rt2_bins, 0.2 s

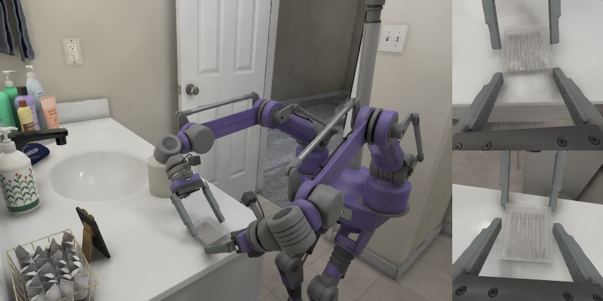R 641 74 33, -10 76 -64, 99 14 0, 80. L 633 134 15, 11 -78 -62, -99 -14 0, 77. Camera 978 622 509, -53 -75 -38, -82 57 3

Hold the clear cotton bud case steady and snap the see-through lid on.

0 128 128 129 128 128 128 0 128 128 128 128 128 128 19
